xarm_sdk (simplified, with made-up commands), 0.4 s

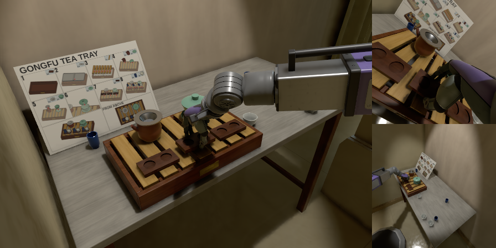R 644 311 99, 0 1 -100, 99 -14 0, 49, tips 15 14 122, 24 78 123, 6 78 123, -7 29 65, -17 31 57. Base. Camera 202 715 575, 62 -53 -58, -66 -75 -3
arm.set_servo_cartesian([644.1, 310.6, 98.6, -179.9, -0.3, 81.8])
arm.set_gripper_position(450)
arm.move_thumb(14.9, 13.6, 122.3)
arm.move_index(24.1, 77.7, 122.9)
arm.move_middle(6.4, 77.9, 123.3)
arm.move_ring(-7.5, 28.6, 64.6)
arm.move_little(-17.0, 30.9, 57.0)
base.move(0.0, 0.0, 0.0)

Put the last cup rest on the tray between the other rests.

arm.set_servo_cartesian([643.1, 310.1, 95.4, -180.0, 0.2, 82.3])
arm.set_gripper_position(312)
arm.move_thumb(15.4, 28.5, 119.5)
arm.move_index(22.7, 70.1, 122.1)
arm.move_middle(5.6, 70.0, 120.8)
arm.move_ring(-7.7, 28.3, 64.2)
arm.move_little(-16.6, 31.0, 57.5)
base.move(-0.1, 0.0, 0.0)
